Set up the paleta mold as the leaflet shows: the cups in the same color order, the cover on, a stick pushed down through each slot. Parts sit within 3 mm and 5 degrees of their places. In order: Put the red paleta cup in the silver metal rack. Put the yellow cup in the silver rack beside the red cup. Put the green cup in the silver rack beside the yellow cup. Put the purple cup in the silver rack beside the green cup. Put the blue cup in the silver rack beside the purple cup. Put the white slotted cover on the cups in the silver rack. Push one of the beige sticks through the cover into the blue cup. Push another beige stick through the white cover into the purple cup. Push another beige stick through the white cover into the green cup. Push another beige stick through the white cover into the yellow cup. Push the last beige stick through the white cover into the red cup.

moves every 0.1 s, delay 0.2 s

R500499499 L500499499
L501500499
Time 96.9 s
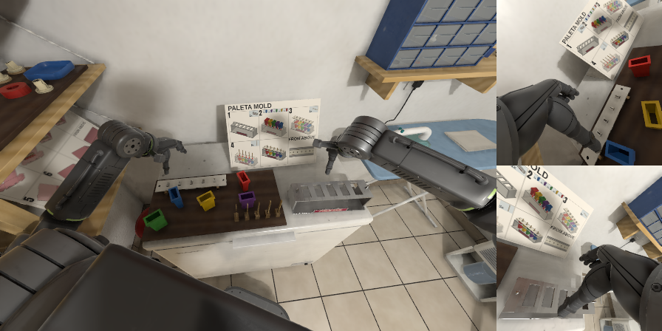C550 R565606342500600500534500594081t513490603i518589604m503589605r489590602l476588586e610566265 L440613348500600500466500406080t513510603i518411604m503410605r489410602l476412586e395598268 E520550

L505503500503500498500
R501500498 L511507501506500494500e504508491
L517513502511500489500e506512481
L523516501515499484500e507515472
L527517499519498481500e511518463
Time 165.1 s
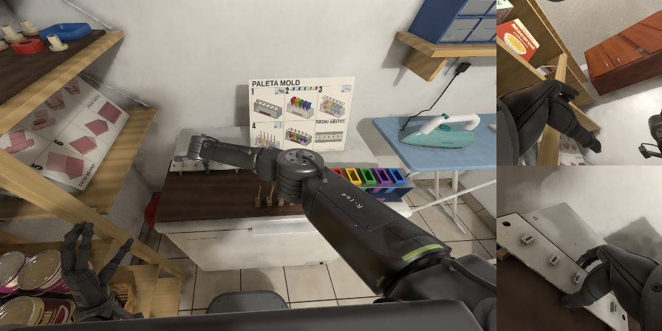C550 R462638366499600499495501600054t513506605i520572605m506572605r492534555l482533550e528576305 L431593280511495599530595502080t513510603i518411604m503410605r489410602l476412586e440594169 E497550

Rt501518499i499494500m499494499l501500498
Rm499492499r500500497
R501498499t501519497i499491499m500490498l501500498
R502490499r500500498
R503479499r500500498l500500498
R510464497t501518498r500500498l500500498
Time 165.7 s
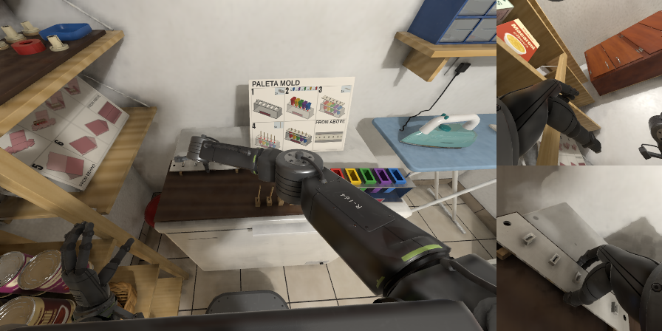C550 R462638366500600499495501600051t513508605i519572605m505572605r492534552l483533547e528576305 L431593280511494599530595502080t513510603i518411604m503410605r489410602l476412586e440594169 E497550

R519455496
R534453494i500491500r500500498l500501498e547475518
R546458492500500500500e556464518
R556468489e561456515
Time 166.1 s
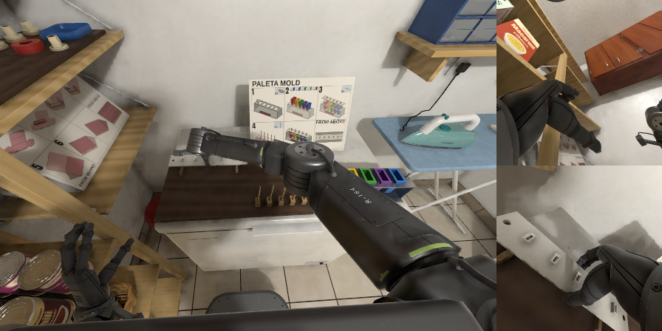C550 R466626365499600500495500600051t513508604i519571605m506571605r492533550l482533545e538571310 L431593280511494599530595502080t513510603i518411604m503410605r489410602l476412586e440594169 E497550

R562477488r500501499l500501499e562456509
R565485487499501499500e561460502
R567491487e561469496
R568494487
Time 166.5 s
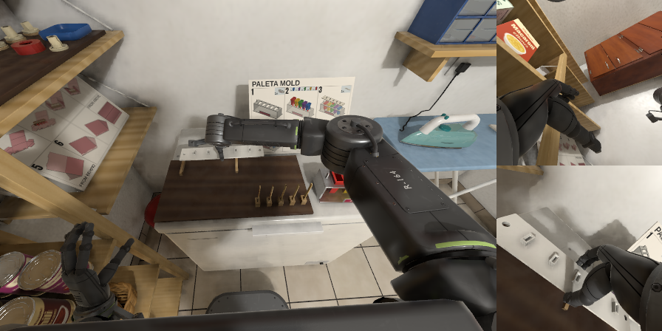C550 R486615361499600501495499600051t513508604i520571605m506571605r492534548l482535543e559557313 L431593280511494599530595502080t513510603i518411604m503410605r489410602l476412586e440594169 E497550

R568496487498501500500r500501499
R568496487
R567496487e559494475
R567496487499501499500e556493472
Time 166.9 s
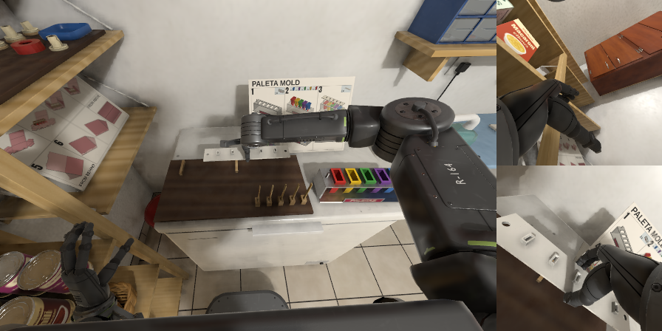C550 R509613357499600500496499600051t513508604i520571605m506571605r492535547l482535543e581552309 L431593280511494599530595502080t513510603i518411604m503410605r489410602l476412586e439594169 E497550

R566496487e553494468
R566497487e553497463
R566497487500501500500e552501458
R567496487
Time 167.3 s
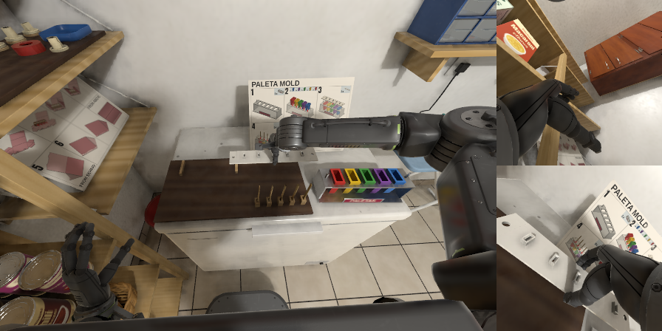C550 R529613353499600500497500600051t513508604i520571605m506571605r492535547l482535543e600550298 L431593280511494599530595502080t513510603i518411604m503410605r489410602l476412586e439594169 E497550

R567496487500502500500
R567497487
R566497487
R565496487
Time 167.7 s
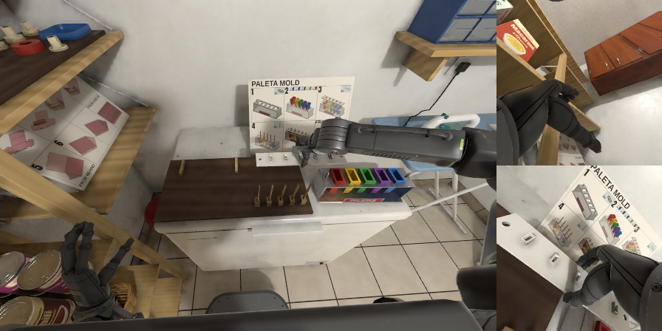C550 R554611349499600501498499600051t513508604i520571605m506571605r492535547l482535543e616551282 L431593280511494599530595502080t513510603i518411604m503410605r489410602l476412586e439594169 E497550

R565496487499501499500
R565497487
R564498487
R563499488500501500500
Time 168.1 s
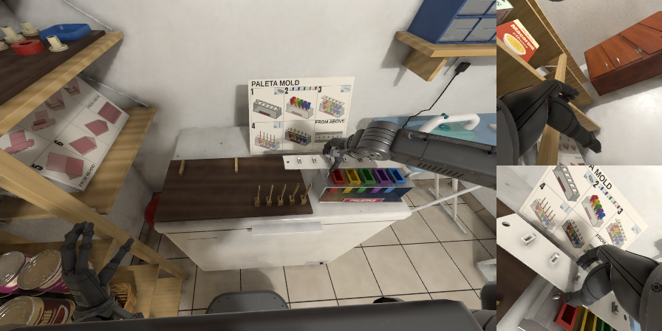C550 R577610344499600500499500600051t513508604i520571605m506571605r492535547l482535543e625552264 L431593280511494599530595502080t513510603i518411604m503410605r489410602l476412586e439594169 E497550

R560501489
R548505491
R535508493
R518506496
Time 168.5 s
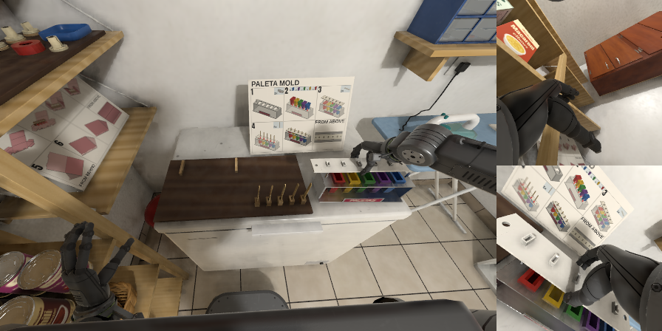C550 R596611341499600500500500600051t513508604i520571605m506571605r492535547l482535543e629553250 L431593280511494599530595502080t513510603i518411604m503410605r489410602l476412586e439594169 E497550

R508503498
hold
hold
hold
